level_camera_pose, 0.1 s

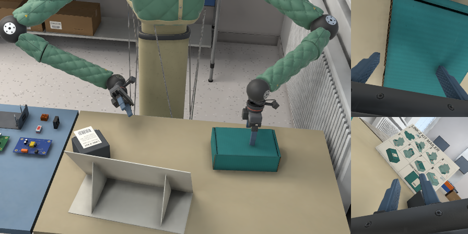R -155 1174 1477, 30 -3 -95, -54 -83 -15, 36. L 356 1203 1390, 0 100 -6, -2 -6 -100, 106. Base. Camera 2147, 3 63 78, 100 -4 0
R461793619530497405446417485036 L589801598500600494498494400106 B500500500

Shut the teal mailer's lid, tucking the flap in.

R450794620536499407459410485036 L589797598500600494498494400106
